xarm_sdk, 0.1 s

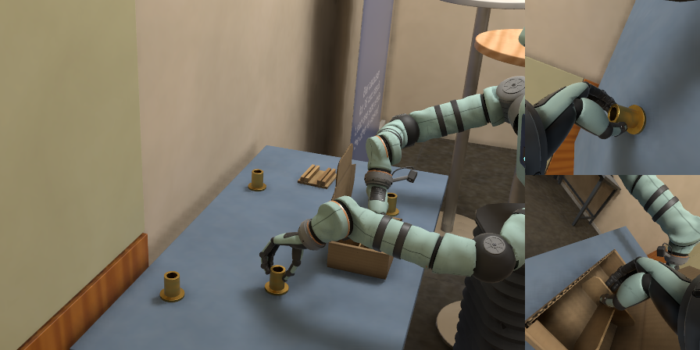R 475 86 56, 4 4 -100, 23 97 5, 16, tips 12 25 105, 17 53 105, 3 54 106. L 704 234 44, 25 12 -96, -80 58 -14, 26, tips 13 -20 104, 17 -59 105, 3 -57 105. Base. Camera 765 1458 832, -2 -91 -42, -100 0 4
right.set_servo_cartesian([475.4, 86.4, 55.8, 177.0, 1.8, 166.5])
right.set_gripper_position(165)
right.move_thumb(12.3, 25.4, 104.6)
right.move_index(17.3, 53.3, 104.9)
right.move_middle(3.1, 54.0, 105.6)
left.set_servo_cartesian([703.7, 233.5, 43.6, -171.9, 13.8, -123.9])
left.set_gripper_position(271)
left.move_thumb(13.1, -19.8, 104.0)
left.move_index(17.3, -58.9, 105.2)
left.move_middle(3.4, -57.2, 104.6)
base.move(0.0, 0.0, 0.0)

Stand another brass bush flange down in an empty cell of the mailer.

right.set_servo_cartesian([473.4, 82.4, 84.6, 176.6, 2.7, 168.0])
right.set_gripper_position(169)
right.move_thumb(12.5, 25.6, 104.7)
right.move_index(17.3, 53.9, 104.9)
right.move_middle(3.1, 54.1, 105.5)
left.set_servo_cartesian([703.5, 233.3, 56.4, -171.8, 13.9, -123.9])
left.set_gripper_position(113)
left.move_thumb(14.5, -34.5, 100.0)
left.move_index(16.9, -47.1, 102.3)
left.move_middle(3.5, -53.5, 103.6)
base.move(-0.2, 0.0, 0.0)
